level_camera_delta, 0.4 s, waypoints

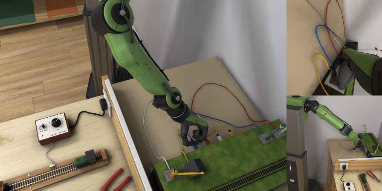R 235 800 330, 15 71 -69, 90 19 39, 2, tips 18 33 107, 18 57 109, 6 45 64, -10 43 56. Base. Camera 841, 6 83 55, 100 -7 0

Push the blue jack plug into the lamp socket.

R502500495500500497498t500506497i501494497m500500500r500500500 B500500500
